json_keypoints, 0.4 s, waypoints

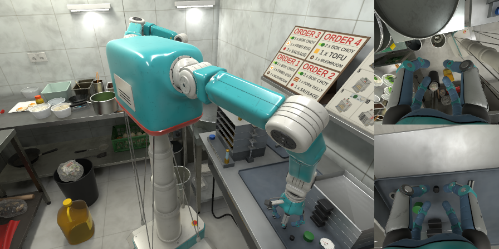R 191 -586 52, 0 1 -100, 95 32 0, 39, tips 0 -26 123, 26 0 123, 0 26 123, -26 0 123. L 357 324 322, 0 0 -100, 24 -97 0, 40, tips 0 26 123, 26 0 123, 0 -27 123, -27 0 123. Base. Camera -358 -780 746, 48 71 -52, 82 -57 -2
{"right": {"points": [190.7, -586.6, 171.9, 162.8, -595.2, 51.8, 218.5, -576.1, 51.9], "thumb": [0.0, -26.3, 122.6], "index": [26.2, 0.0, 122.9], "middle": [0.0, 26.0, 123.2], "ring": [-25.7, 0.0, 122.8]}, "left": {"points": [357.6, 323.9, 441.8, 364.5, 295.1, 321.8, 350.1, 352.9, 321.9], "thumb": [0.0, 26.3, 122.9], "index": [26.4, 0.0, 122.8], "middle": [0.0, -26.7, 123.3], "ring": [-26.7, 0.0, 123.4]}, "base": [0.0, 0.0, 0.000]}

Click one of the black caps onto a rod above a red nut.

{"right": {"points": [191.1, -586.7, 168.6, 163.5, -596.4, 48.6, 218.9, -577.6, 48.6], "thumb": [0.0, -25.9, 122.6], "index": [25.6, 0.0, 123.1], "middle": [0.0, 25.9, 123.3], "ring": [-26.5, 0.0, 122.2]}, "left": {"points": [357.7, 323.8, 441.8, 364.6, 295.1, 321.8, 350.3, 352.9, 321.9], "thumb": [0.0, 26.7, 122.4], "index": [27.5, 0.0, 122.7], "middle": [0.0, -26.6, 123.3], "ring": [-26.6, 0.0, 123.4]}, "base": [0.2, 0.0, 0.000]}
